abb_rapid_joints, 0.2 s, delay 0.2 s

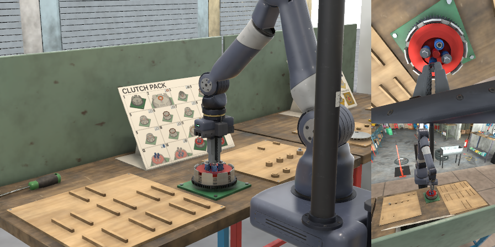R joints -14 25 110 0 44 -161, 393 86 959, 0 0 -100, -9 -100 0, 9. Torso joints 546. Base. Camera -756 1048 1422, 78 -58 -23, -60 -80 -2
MoveAbsJ [-14.3,25.3,110.2,0.0,44.3,-160.7], vmax, fine, tool0;
g_MoveTo 9.0;
Set_torso [546.3];
Set_base [0.0,0.0,0.0];

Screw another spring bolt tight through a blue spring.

MoveAbsJ [-14.4,26.0,110.5,-0.1,43.2,-155.1], vmax, fine, tool0;
g_MoveTo 0.3;
Set_base [0.0,0.1,0.0];
